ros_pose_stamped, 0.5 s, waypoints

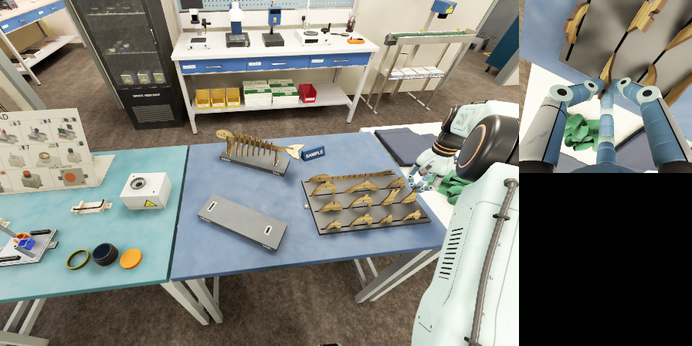R 451 -412 82, -9 1 -100, 100 -3 -9, 3, tips 0 -10 147, 7 6 146, -7 6 146. Base. Camera 52 199 662, 68 -10 -73, -14 -99 0
pose: {position: {x: 0.4509, y: -0.4122, z: 0.0819}, orientation: {x: -0.717, y: -0.696, z: 0.029, w: 0.035}}
gripper: {position: 0.0026}
thumb: {thumb_x: 0.0000, thumb_y: -0.0099, thumb_z: 0.1467}
index: {index_x: 0.0070, index_y: 0.0057, index_z: 0.1459}
middle: {middle_x: -0.0066, middle_y: 0.0060, middle_z: 0.1458}
base: {forward: 0.0000, left: 0.0000, turn_left: 0.000}

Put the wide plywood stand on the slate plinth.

pose: {position: {x: 0.4509, y: -0.4121, z: 0.0931}, orientation: {x: -0.717, y: -0.696, z: 0.029, w: 0.035}}
gripper: {position: 0.0000}
thumb: {thumb_x: 0.0000, thumb_y: -0.0034, thumb_z: 0.1437}
index: {index_x: 0.0038, index_y: -0.0004, index_z: 0.1438}
middle: {middle_x: -0.0038, middle_y: -0.0004, middle_z: 0.1438}
base: {forward: -0.0002, left: 0.0000, turn_left: 0.000}
